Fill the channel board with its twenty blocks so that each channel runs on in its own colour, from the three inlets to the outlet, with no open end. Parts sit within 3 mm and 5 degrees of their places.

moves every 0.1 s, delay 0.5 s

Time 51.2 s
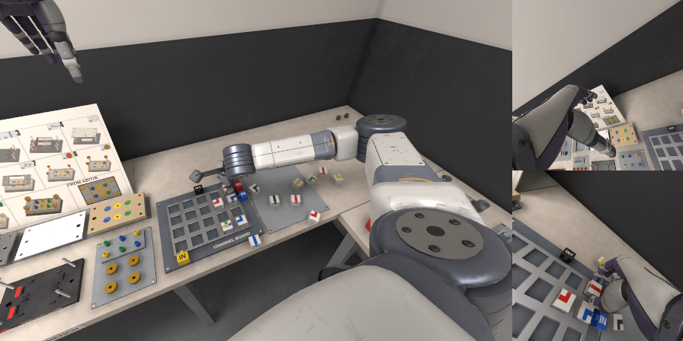C545 R479629360500600500459500591024t515527624i524566625m506567625r490542557l478542552e572569346 L422530347500600500561500421096t515512623i521394624m504394625r487393622l472396602e406517259

hold
Rt500498500
hold
R500493500
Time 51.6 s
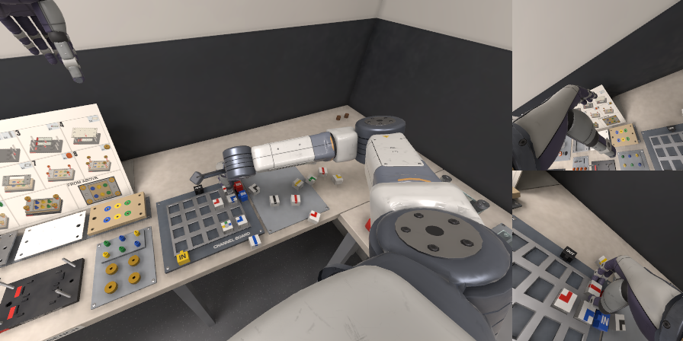C545 R479630360500600500459500591026t515526624i524567625m506567625r490542557l478542552e572570346 L422530347500600500561500421096t515512623i521394624m504394625r487393622l472396602e406517259

R500482500t500498500
R497474507500504500500t500494500i500504500m500504500r500500502l500499502
R492474519500511500500t500496500r500499504l500498504
R486484533500518500500l500500503
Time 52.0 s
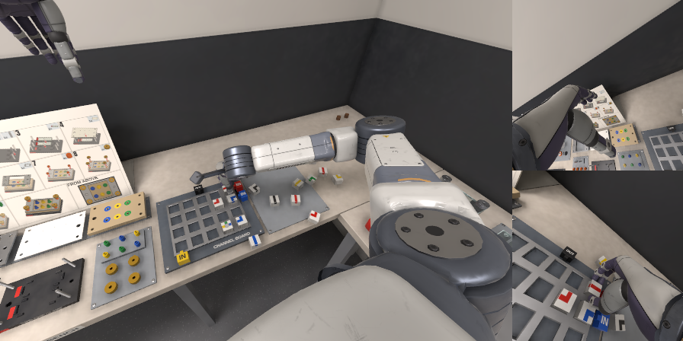C545 R479630361500600500459500591028t515526624i524569625m506569625r490541557l478542552e572570346 L422530347500600500561500421096t515512623i521394624m504394625r487393622l472396602e406517259

R480499544500522500500l501499504e464503509
R481511544500522499500r500500502l501499504e462507507
R485516535501519499500r500500502e466506505
R491513522501514500500r500500502e476507502
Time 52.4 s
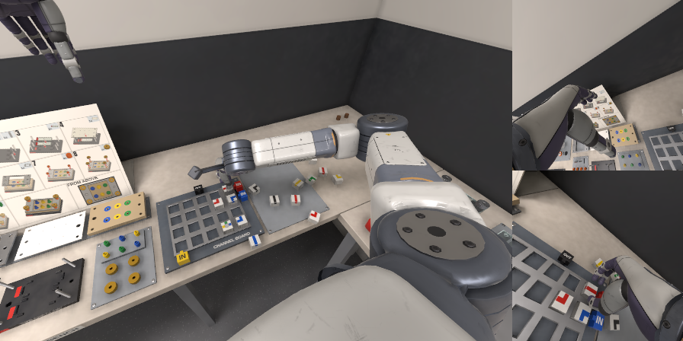C545 R478624361500600500461500592032t514523624i524570625m506570625r490541558l478541552e572568346 L422530347500600500561500421096t515512623i521394624m504394625r487393622l472396602e405517259

R496507510r500500502
Rr500500502
Rr500500502
hold
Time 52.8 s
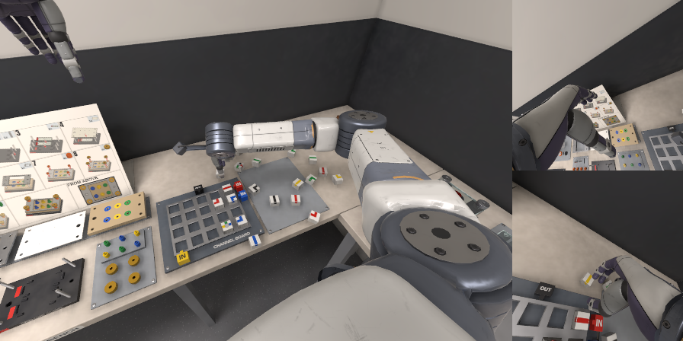C545 R472622376500600499485501599037t514521624i524573625m506573625r490540562l479540557e560568349 L422530347500600500561500421096t515512623i521394624m504394625r487393622l472396602e406517259

R500502500t501499500
R500510500t501504500i499498500m500498500r500500499
R500519501i500495500m500496500r500500501
R500520501m500495500
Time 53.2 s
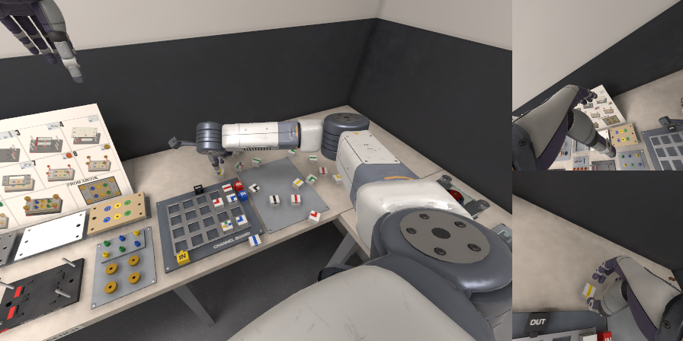C545 R470625381500600500498500600038t514521624i524573625m506573625r490540565l479539559e554570350 L422530347500600500561500421096t515512623i521394624m504394625r487393622l472396602e406517259

R500514501t500503500i500495500m500495500r500500501
R500507500i500495500m500495500
Rt500503500i500495500m500495500
Rt500498500i500498500m500495500
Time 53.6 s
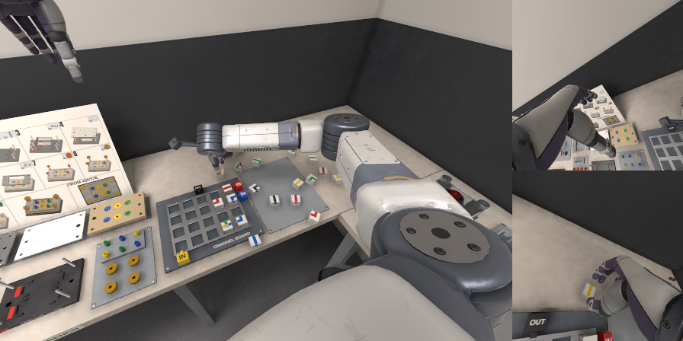C545 R470626381500600500498500600037t515521624i524573625m506573625r490540566l479539559e554571350 L422530347500600500561500421096t515512623i521394624m504394625r487393622l472396602e406517259

Rt500503500m500500499r500500499
Rt500508499i499498499m500499499r500500497l500500498
Rm500500499
Ri499496499m500497499r500500497l501500497
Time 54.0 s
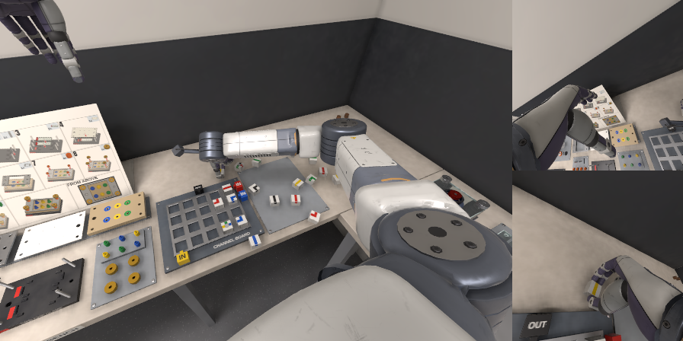C545 R470632382500600500498500600027t515525624i524566625m506567625r490540566l479539559e554573349 L422530347500600500561500421096t515512623i521394624m504394625r487393622l472396602e406517259

R500492500m500496499r500500497
R500479500r500500497l501501498
R500468497500495500500r500500497l500500498
R500466489500487500500
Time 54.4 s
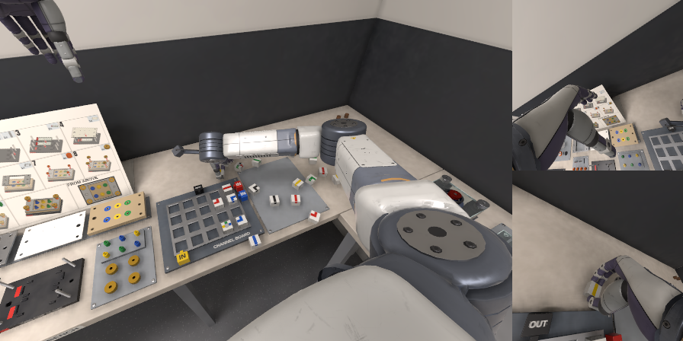C545 R470632382500600500497500600025t515525624i524565625m506565625r490540565l479539559e554573349 L422530347500600500561500421096t515512623i521394624m504394625r487393622l472396602e406517259

R501474479500478500500t501507498r500501498l500500498e520483501
R501484471500472500500
R502493467500469499500
R501498465499468500500r499501499l500501499
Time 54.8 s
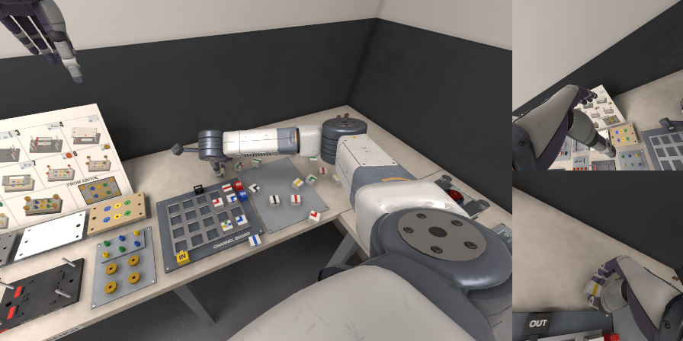C545 R470629381500600500497500600024t515526624i523565625m506565625r490540562l479540556e554572349 L422530347500600500561500421096t515512623i521394624m504394625r487393622l472396602e406517259

R501500464499468500500
R501500464499469500500
R501500464500469500500i500496499r500501499
R502500464500469500500
